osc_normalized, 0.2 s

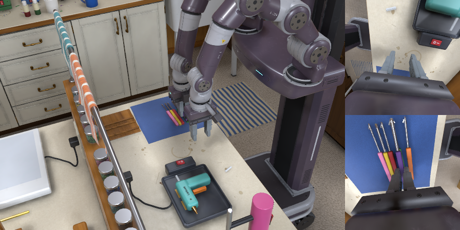R 408 -36 831, 0 0 -100, -100 -5 0, 11. L 429 173 899, -1 0 -100, 100 2 -1, 40. Base. Camera 823 1033 1780, -25 -72 -64, -93 36 -4

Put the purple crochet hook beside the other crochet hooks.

[-0.016, -0.001, 0.000, 0.000, 0.000, 0.028, 0.83, 0.000, 0.000, 0.000, 0.000, 0.000, 0.000, 0.15, 0.000, 0.000, 0.000]
